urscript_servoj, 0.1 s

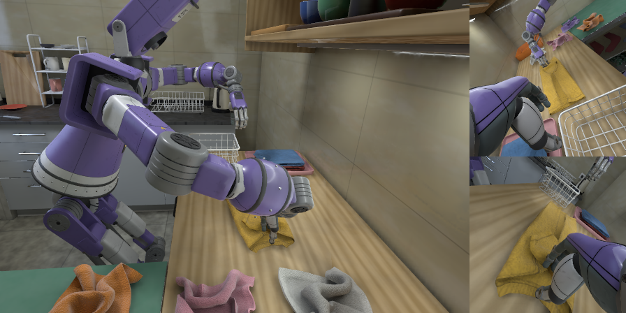R joints 95 59 -92 76 127 -64 -93, 480 -285 21, 0 3 -100, -4 100 3, 39, tips 15 19 125, 22 72 126, 4 75 126, -13 76 123. L joints 109 70 -80 107 116 -68 -49, 448 222 203, 0 0 -100, -15 99 0, 57, tips 15 -11 125, 21 -82 125, 4 -83 125, -12 -83 122. Torso joints 427. Base. Camera 268 -909 528, 15 91 -38, 99 -14 4
servoj([1.6641, 1.0371, -1.6076, 1.3178, 2.2174, -1.1112, -1.6292]) # right
rq_move(151) # right
set_thumb([0.015, 0.019, 0.125]) # right
set_index([0.022, 0.072, 0.126]) # right
set_middle([0.004, 0.075, 0.126]) # right
set_ring([-0.013, 0.076, 0.123]) # right
servoj([1.9106, 1.2226, -1.4023, 1.8642, 2.0258, -1.1842, -0.8638]) # left
rq_move(104) # left
set_thumb([0.015, -0.011, 0.125]) # left
set_index([0.021, -0.082, 0.125]) # left
set_middle([0.004, -0.083, 0.125]) # left
set_ring([-0.012, -0.083, 0.122]) # left
set_torso([0.427])
set_base([0.000, 0.000, 0.0000])

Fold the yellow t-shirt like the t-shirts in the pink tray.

servoj([1.6593, 1.0426, -1.5958, 1.2993, 2.2364, -1.1328, -1.6519]) # right
rq_move(114) # right
set_thumb([0.015, 0.016, 0.124]) # right
set_index([0.019, 0.088, 0.122]) # right
set_middle([0.004, 0.081, 0.125]) # right
set_ring([-0.012, 0.078, 0.122]) # right
set_index([0.021, -0.083, 0.125]) # left
set_ring([-0.012, -0.083, 0.121]) # left
set_base([0.000, 0.000, 0.0001])
